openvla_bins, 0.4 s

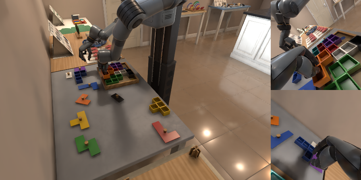R -375 -240 1212, 0 80 60, -90 26 -35, 15, tips 16 31 123, 25 63 125, 6 62 125, -13 41 67. L -219 -133 1136, -4 73 69, 38 65 -66, 0, tips 17 -38 123, 24 -54 125, 6 -54 124, -13 -42 57. Base. Camera 674, 0 -80 -61

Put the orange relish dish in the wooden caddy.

128 128 128 128 128 128 40 128 128 128 128 128 128 128 128 128 128 128 128 130 133 132 129 137 127 0 128 128 128 128 128 128 128 128 128 128 128 128 128 128 128
